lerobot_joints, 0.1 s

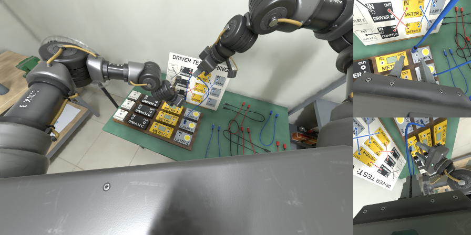R joints 102 38 -88 120 -67 -3 121, 527 -132 375, 30 40 -87, -80 61 0, 3. L joints 86 7 -107 100 -45 -27 122, 522 -69 190, 34 -43 -84, -79 -62 0, 40. Torso joints 875. Base. Camera 117 -6 733, 48 -4 -87, -9 -100 0
{"right_j1.pos": 101.5, "right_j2.pos": 38.3, "right_j3.pos": -88.2, "right_j4.pos": 119.6, "right_j5.pos": -67.1, "right_j6.pos": -2.9, "right_j7.pos": 120.6, "right_grip.pos": 3, "left_j1.pos": 85.8, "left_j2.pos": 7.5, "left_j3.pos": -107.2, "left_j4.pos": 100.3, "left_j5.pos": -45.3, "left_j6.pos": -27.4, "left_j7.pos": 121.9, "left_grip.pos": 36, "t1.pos": 874.7, "forward.pos": 0.0, "left.pos": 0.0, "turn_left.pos": 0.0}

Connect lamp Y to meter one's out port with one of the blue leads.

{"right_j1.pos": 101.5, "right_j2.pos": 38.3, "right_j3.pos": -88.2, "right_j4.pos": 119.7, "right_j5.pos": -67.1, "right_j6.pos": -2.9, "right_j7.pos": 120.6, "right_grip.pos": 0, "left_j1.pos": 85.6, "left_j2.pos": 5.4, "left_j3.pos": -106.6, "left_j4.pos": 96.1, "left_j5.pos": -45.2, "left_j6.pos": -25.5, "left_j7.pos": 120.6, "left_grip.pos": 28, "t1.pos": 874.8, "forward.pos": 0.2, "left.pos": 0.0, "turn_left.pos": 0.0}
